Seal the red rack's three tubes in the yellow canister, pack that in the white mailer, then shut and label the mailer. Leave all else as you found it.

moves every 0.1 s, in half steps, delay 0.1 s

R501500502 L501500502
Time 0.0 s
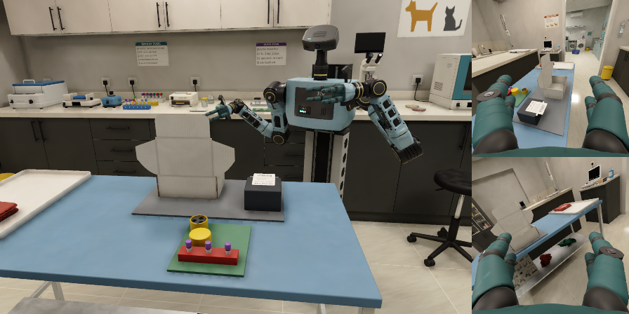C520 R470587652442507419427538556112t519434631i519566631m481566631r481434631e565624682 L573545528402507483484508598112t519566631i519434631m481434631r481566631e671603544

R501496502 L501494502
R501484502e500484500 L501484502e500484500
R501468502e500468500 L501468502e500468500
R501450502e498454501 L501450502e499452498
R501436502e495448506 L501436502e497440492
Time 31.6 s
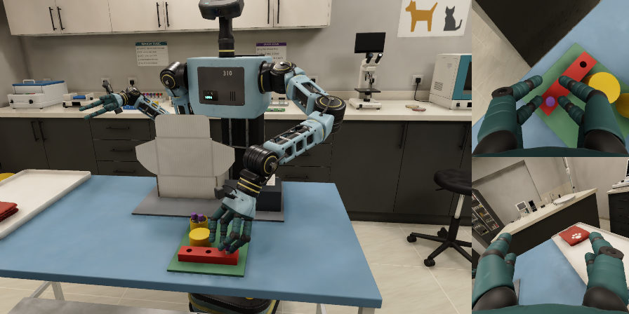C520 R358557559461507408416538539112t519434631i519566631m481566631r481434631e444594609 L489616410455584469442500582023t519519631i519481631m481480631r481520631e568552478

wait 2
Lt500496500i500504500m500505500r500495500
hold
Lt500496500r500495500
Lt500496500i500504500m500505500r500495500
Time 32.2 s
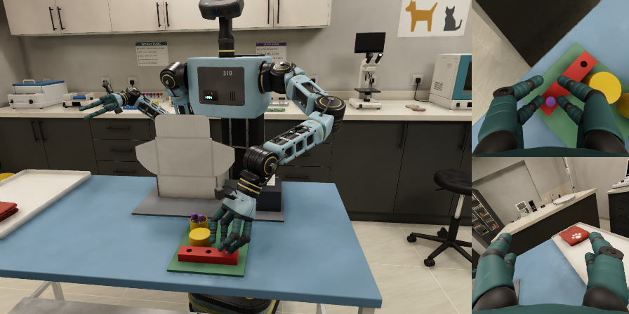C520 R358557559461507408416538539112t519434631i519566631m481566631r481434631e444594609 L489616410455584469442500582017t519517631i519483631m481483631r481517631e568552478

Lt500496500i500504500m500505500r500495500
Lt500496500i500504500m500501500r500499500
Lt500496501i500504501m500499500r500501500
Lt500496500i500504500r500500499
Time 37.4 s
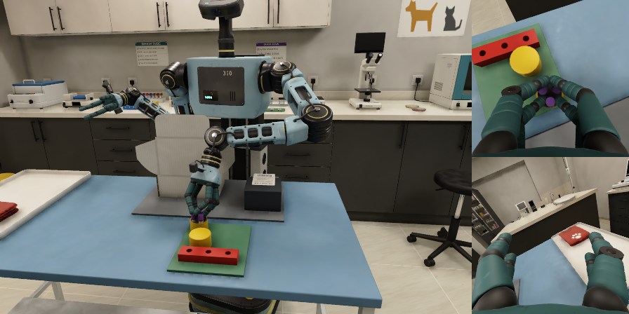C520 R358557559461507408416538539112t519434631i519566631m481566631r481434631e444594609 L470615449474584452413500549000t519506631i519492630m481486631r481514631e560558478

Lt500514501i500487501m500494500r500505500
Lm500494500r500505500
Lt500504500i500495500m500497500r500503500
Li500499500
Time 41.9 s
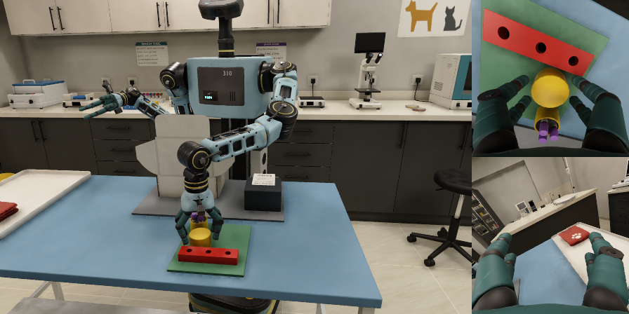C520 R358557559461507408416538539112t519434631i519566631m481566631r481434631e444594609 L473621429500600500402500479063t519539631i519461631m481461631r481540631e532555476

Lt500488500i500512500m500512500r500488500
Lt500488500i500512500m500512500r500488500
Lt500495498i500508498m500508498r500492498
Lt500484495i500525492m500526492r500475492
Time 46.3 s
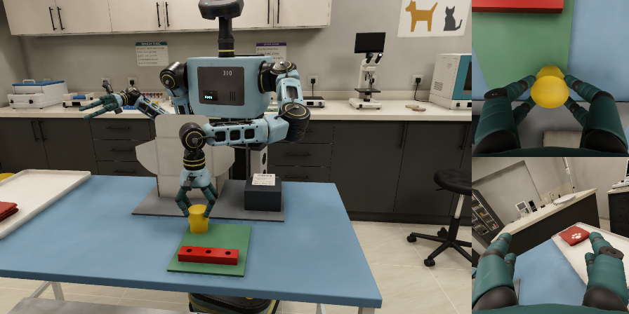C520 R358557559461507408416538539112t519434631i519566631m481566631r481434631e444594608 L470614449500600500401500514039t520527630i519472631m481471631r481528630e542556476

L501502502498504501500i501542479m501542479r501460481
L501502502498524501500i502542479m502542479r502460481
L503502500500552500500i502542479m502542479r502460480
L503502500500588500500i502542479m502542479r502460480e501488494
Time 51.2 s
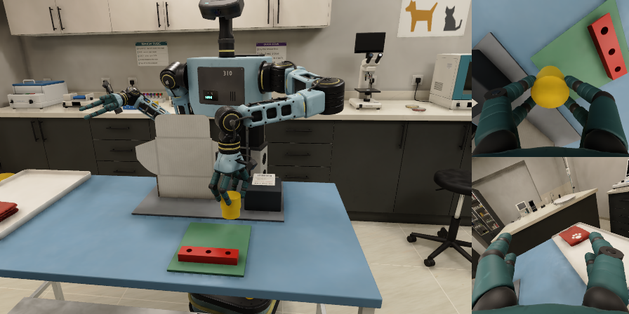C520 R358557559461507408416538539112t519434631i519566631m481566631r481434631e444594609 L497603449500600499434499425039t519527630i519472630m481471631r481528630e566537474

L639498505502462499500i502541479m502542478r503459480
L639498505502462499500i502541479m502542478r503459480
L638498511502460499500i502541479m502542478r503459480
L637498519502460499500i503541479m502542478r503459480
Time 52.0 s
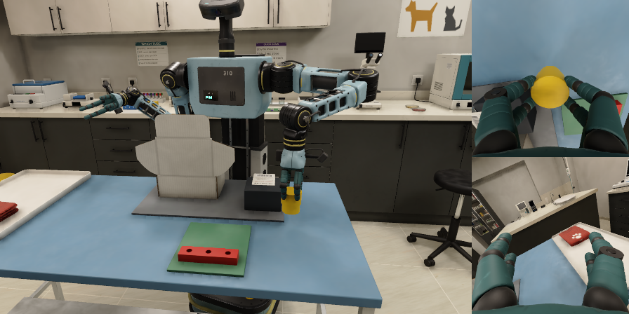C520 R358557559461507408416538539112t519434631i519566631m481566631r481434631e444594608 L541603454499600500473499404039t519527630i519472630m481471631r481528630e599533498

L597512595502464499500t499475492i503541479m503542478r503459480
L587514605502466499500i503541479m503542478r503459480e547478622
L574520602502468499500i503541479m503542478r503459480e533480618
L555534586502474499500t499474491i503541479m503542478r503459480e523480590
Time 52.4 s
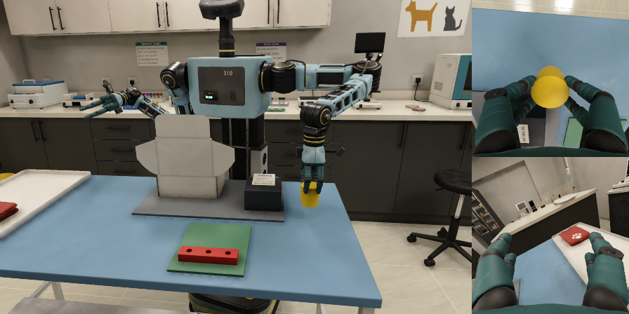C520 R359557559461507408416538539112t519434631i519566631m481566631r481434631e444594608 L557605469500600500493499400039t519527630i519472630m481472631r481528630e610529517

L539546561502482499500i503541479m503542478r503459480e511484554
L521552534i503541479m503542478r503459480e503494518
L509548516i503541479m503542478r503459480
L502536506i503541479m503542478r503459480
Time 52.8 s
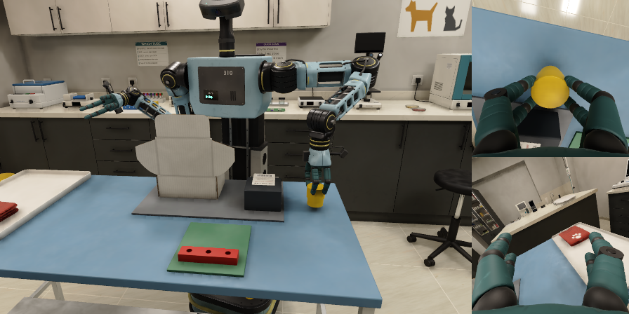C520 R359557560461507408416538539112t519434631i519566631m481566631r481434631e444594608 L564613479500600500503500400039t519527630i519472630m481471631r481528630e612526529

L500524503i503541479m503542478r503459480
Li503541479m503542478r503459480
Li503541479m503542478r503459480
Li503541479m503542478r503459480
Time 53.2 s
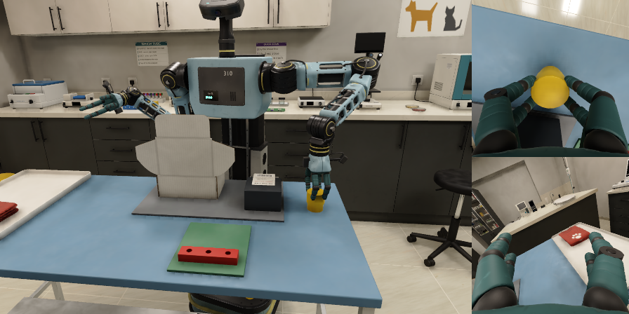C520 R359557559461507408416538539112t519434631i519566631m481566631r481434631e444595609 L564617479500600500504500400039t519527630i519472630m481472631r481528630e612527527

Li503541479m503542478r503459480
Li503541479m503542478r503459480
Li503541479m503542478r503459480
Li503541479m503542478r503459480
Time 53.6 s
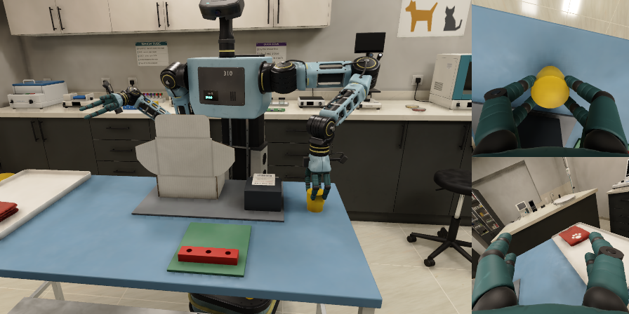C520 R359557559461507408416538539112t519434631i519566631m481566631r481434631e444595609 L564617479500600500504500400039t519527630i519472630m481472631r481528630e612527527

Li503541479m503542478r503459480
Li503541479m503542478r503459480
Li503541479m503542478r503459480
Li503541479m503542478r503459480
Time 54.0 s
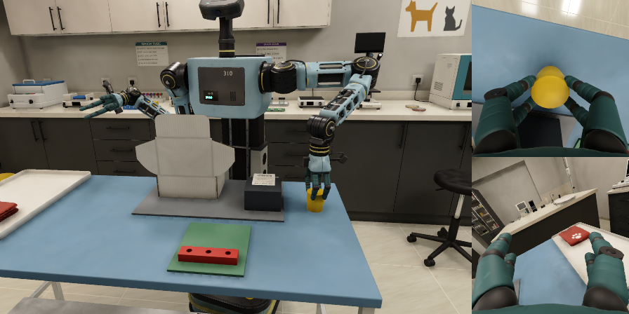C520 R359557559461507408416538539112t519434631i519566631m481566631r481434631e444595609 L564617479500600500504500400039t519527630i519472630m481472631r481528630e612527527

Rt500509500i500491500m500491500r500509500 L500502500t499484496i502527490m502528490r502474491
Rt500512500i500488500m500488500r500512500 Lt500497499i500505499m500505499r500495499
Rt500511500i500489500m500489500r500511500 Lt500502500i500498500m500498500r500502500
Rt500511499i500490499m500490499r500510499 Lt500503500i500496500m500496500r500503500
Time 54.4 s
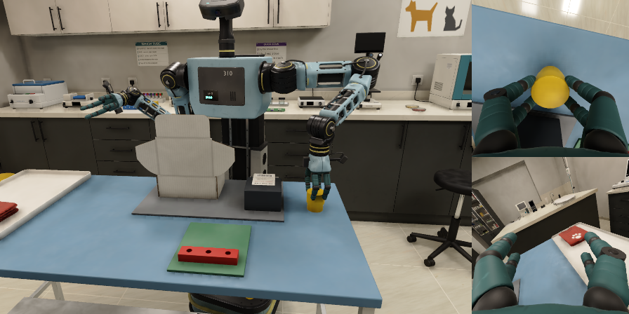C520 R358557559461507408416538539097t519444631i519557632m481557632r481443632e444595609 L564617479500600500504500400042t519529630i519471630m481470631r481530631e612527527

Rt500511500i500489500m500489500r500511500 Lt500508500i500493500m500493500r500507500
Rt500511500i500489500m500489500r500511500 Lt500522500i500479500m500479500r500521500
Rt500505500i500489500m500489500r500511500 Lt500531500i500468500m500469500r500533499
Rt500505500i500496500m500496500r500504500 Lt500527500i500471500m500471500r500530500
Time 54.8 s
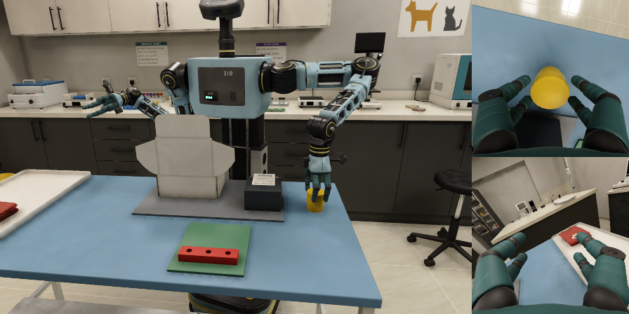C520 R359557559461507408416538539072t519457631i519545631m481545631r481455631e444595609 L564617479500600500504500400070t519544631i519458631m481458631r481542631e612527527

Rt500504500i500496500m500496500r500504500 Lr500518499
Rt500506500i500492500m500492500r500508500 Lt500506500m500492499r500507500
Rt500502500i500498500m500498500r500502500
Rt500508499i500489499m500489499r500511499
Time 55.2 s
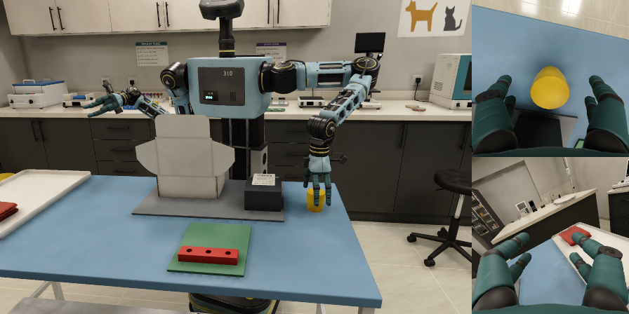C520 R359557559461507408416538539060t519462631i519538631m481538631r481462631e444595609 L564617479500600500504500400112t519566631i519434631m481434631r481566631e612527527

Rt500499500i500501500m500501500r500499500
hold
hold
hold
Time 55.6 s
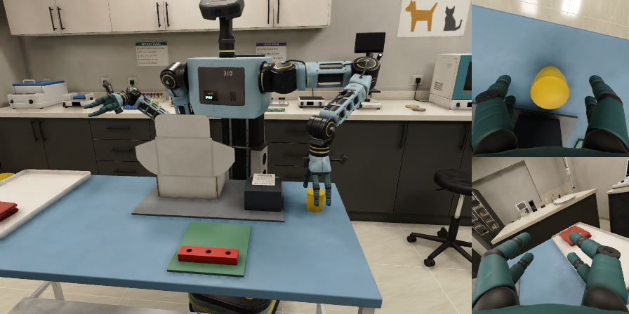C520 R359557559461507408416538539058t519462631i519537631m481537631r481463631e444595609 L564617479500600500504500400112t519566631i519434631m481434631r481566631e612527527

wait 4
L498488501
L498462501
L498438501
L498424501
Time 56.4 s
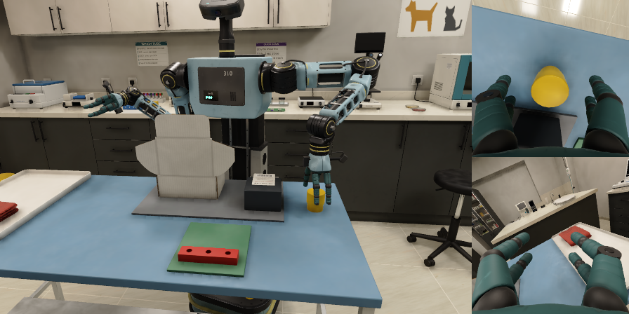C520 R359557559460507408416538539060t519462631i519538631m481538631r481462631e444595609 L564615479500600500504500400112t519566631i519434631m481434631r481566631e612527528

L500430500
L500454500
hold
L498492501
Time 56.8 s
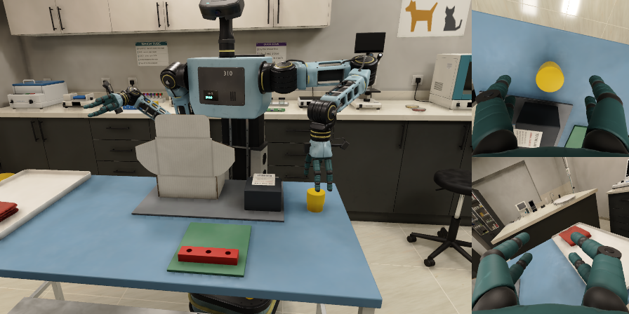C520 R359557559460507408416538539060t519462631i519538631m481538631r481462631e444595609 L564604479500600500504500400112t519566631i519434631m481434631r481566631e613525533

hold
hold
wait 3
L499500498
hold
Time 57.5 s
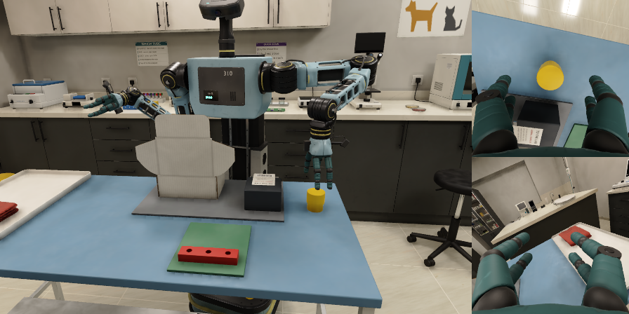C520 R359557559461507408416538539060t519462631i519538631m481538631r481462631e444595609 L564603479500600500504500400112t519566631i519434631m481434631r481566631e613525533

hold
hold
hold
B497502501
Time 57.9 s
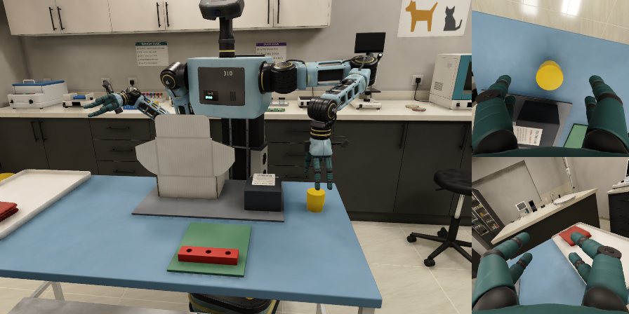C520 R359557559461507408416538539060t519462631i519538631m481538631r481462631e444595609 L564603479500600500504500400112t519566631i519434631m481434631r481566631e613525532

B492506502
B485511504
B478515505
B471520507
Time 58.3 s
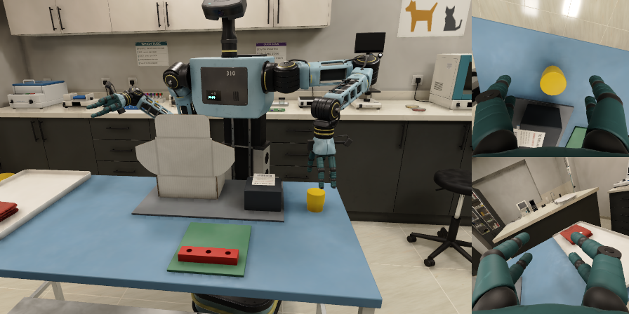C520 R363558561461507408416538538060t519462631i519538631m481538631r481462631e448595610 L569603482500600500504500400112t519566631i519434631m481434631r481566631e617525535

B465524509
B460528510
B456531511
B452533512
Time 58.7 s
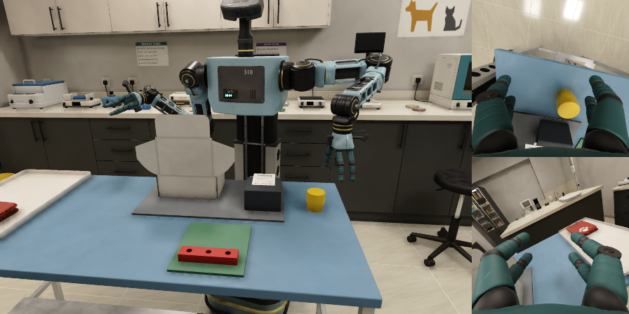C520 R380557568464507407415538536060t519462631i519538631m481538631r481462631e462595619 L588603495500600500507500400112t519566631i519434631m481434631r481566631e633525548

L501500502 B448535514
B445538514
B444539514
B443539514
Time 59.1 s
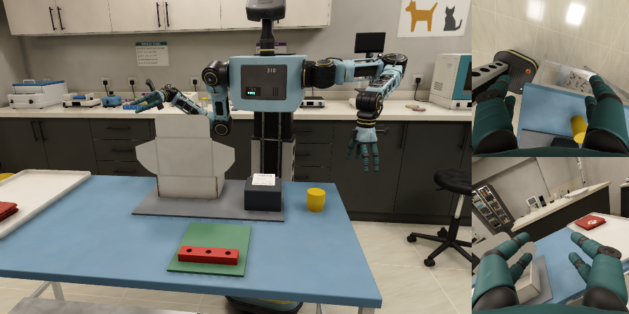C520 R405557578468507406413538533060t519462631i519538631m481538631r481462631e484595632 L616603514500600500511500401112t519566631i519434631m481434631r481566631e657525568

B443539515
B444539515
B446538514
B448536513
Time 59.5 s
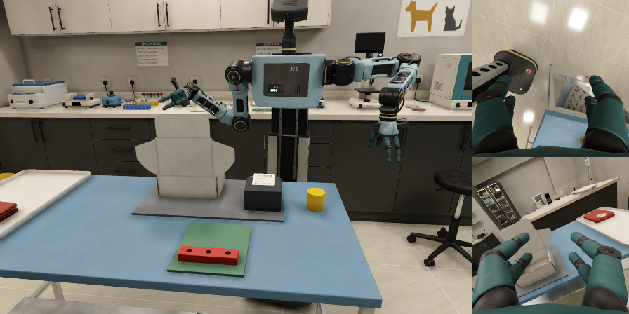C520 R431557590472507404412538529060t519462631i519538631m481538631r481462631e507595648 L645603535500600500516500401112t519566631i519434631m481434631r481566631e683525592

B451533512
B455531511
B460528510
B466524509
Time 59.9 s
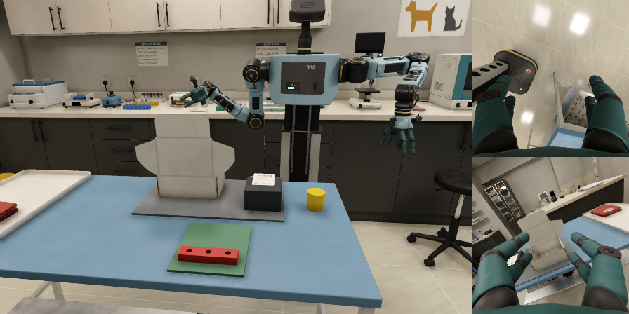C520 R450557601475507403411538526060t519462631i519538631m481538631r481462631e527595662 L665603553500600500519500402112t519566631i519434631m481434631r481566631e705525613

B472519508
B478515506
B484511504
B491507502
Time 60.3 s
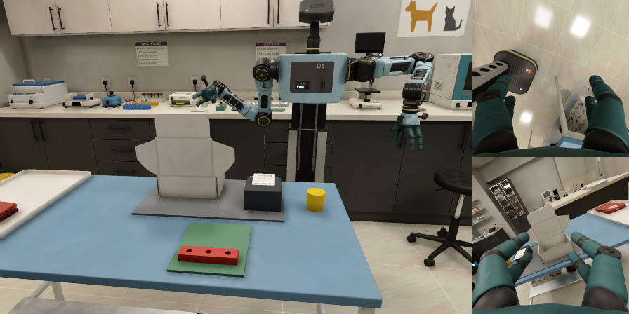C520 R464557608478507403410538523060t519462631i519538631m481538631r481462631e538595671 L680603566500600500521500402112t519566631i519434631m481434631r481566631e717525626

hold
hold
hold
hold
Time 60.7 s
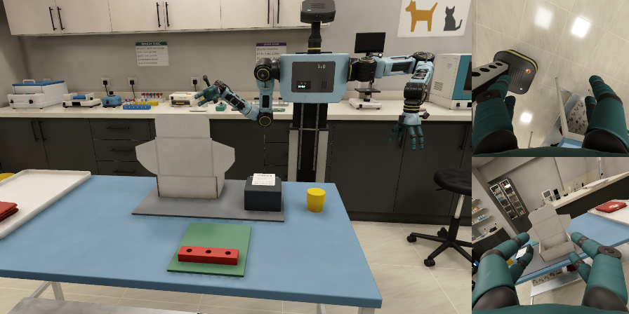C520 R465557609478507403410538523060t519462631i519538631m481538631r481462631e540595673 L681603567500600500522500402112t519566631i519434631m481434631r481566631e720525629

hold
hold
hold
hold
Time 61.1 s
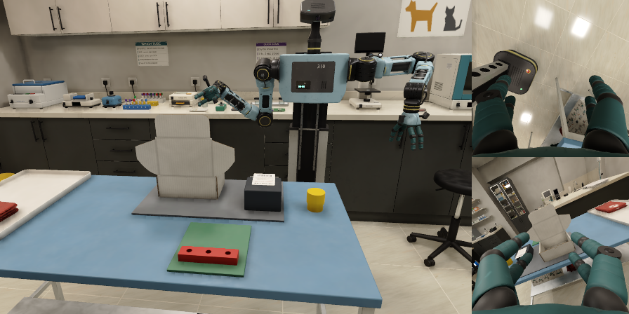C520 R465557609478507403410538523060t519462631i519538631m481538631r481462631e540595673 L682603567500600500522500402112t519566631i519434631m481434631r481566631e720525629

hold
R497496500498500501500
R494482495492500503500e492500503
R489460488484500505500e482498506
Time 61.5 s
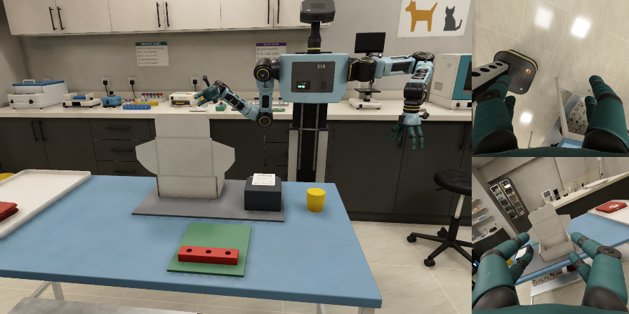C520 R465557609478507403410538523060t519462631i519538631m481538631r481462631e540595673 L681603567500600500522500402112t519566631i519434631m481434631r481566631e720525629

R483432480473502508500e470496510
R478404474463502510500e457494512
R474378469452502509500e444492515
R476356468440500507500e432488516
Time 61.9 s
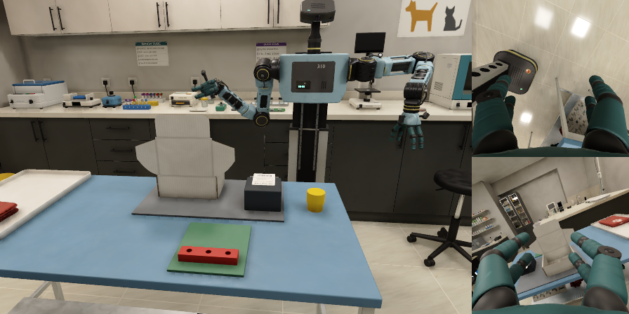C520 R462545605478491403409537518060t519462631i519538631m481538631r481462631e536594674 L681603567500600500522500402112t519566631i519434631m481434631r481566631e720525629

R476340471433500501500e420482517
R475332474427498493500e413476518
R473332478422498483500e405468517
R467344480423496471500e400458513
